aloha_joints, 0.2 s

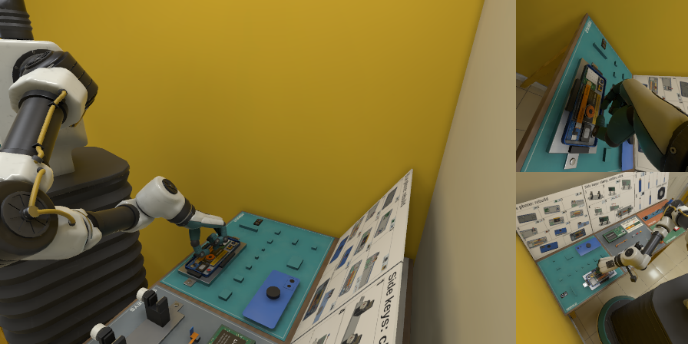R joints -57 49 134 -18 -53 50, 217 -372 39, 0 -33 -95, 100 -1 0, 5, tips 18 32 106, 18 59 108, 7 44 74, -9 40 66, -21 39 60. Torso joints 428. Base. Camera -166 -872 521, 69 62 -37, 67 -74 1
[-1.000, 0.849, 2.334, -0.320, -0.929, 0.877, 0.05, 0.018, 0.032, 0.106, 0.018, 0.059, 0.108, 0.007, 0.044, 0.074, -0.009, 0.040, 0.066, -0.021, 0.039, 0.060, 0.428, 0.000, 0.000, 0.000]

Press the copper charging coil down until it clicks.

[-1.001, 0.845, 2.335, -0.321, -0.931, 0.873, 0.02, 0.018, 0.035, 0.106, 0.019, 0.058, 0.108, 0.007, 0.044, 0.075, -0.009, 0.040, 0.066, -0.021, 0.039, 0.060, 0.428, 0.000, 0.000, 0.000]
